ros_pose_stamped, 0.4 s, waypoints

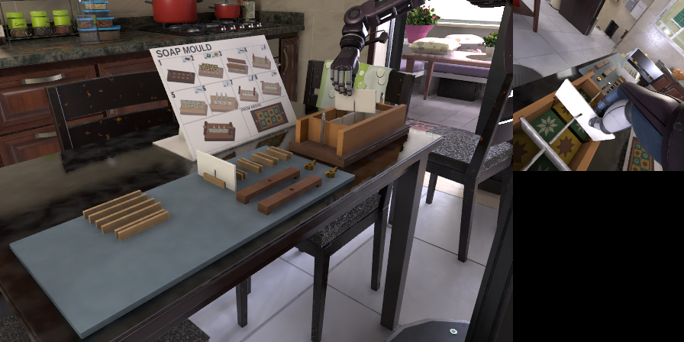R 156 -496 903, -5 7 -100, 76 65 1, 0, tips 13 32 104, 17 46 106, 3 44 105, -11 41 102, -23 41 92. Base. Camera 719 471 1166, -27 -87 -42, -96 30 -1
pose: {position: {x: 0.1558, y: -0.4962, z: 0.9027}, orientation: {x: -0.419, y: -0.907, z: -0.021, w: 0.039}}
gripper: {position: 0.0003}
thumb: {thumb_x: 0.0126, thumb_y: 0.0319, thumb_z: 0.1045}
index: {index_x: 0.0175, index_y: 0.0460, index_z: 0.1055}
middle: {middle_x: 0.0032, middle_y: 0.0436, middle_z: 0.1050}
ring: {ring_x: -0.0106, ring_y: 0.0407, ring_z: 0.1020}
little: {little_x: -0.0232, little_y: 0.0408, little_z: 0.0921}
base: {forward: 0.0000, left: 0.0000, turn_left: 0.000}

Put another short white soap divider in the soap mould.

pose: {position: {x: 0.1564, y: -0.4978, z: 0.8998}, orientation: {x: -0.419, y: -0.907, z: -0.021, w: 0.039}}
gripper: {position: 0.0000}
thumb: {thumb_x: 0.0108, thumb_y: 0.0379, thumb_z: 0.1025}
index: {index_x: 0.0167, index_y: 0.0411, index_z: 0.1036}
middle: {middle_x: 0.0034, middle_y: 0.0414, middle_z: 0.1041}
ring: {ring_x: -0.0102, ring_y: 0.0417, ring_z: 0.1017}
little: {little_x: -0.0233, little_y: 0.0407, little_z: 0.0922}
base: {forward: -0.0003, left: -0.0004, turn_left: 0.000}
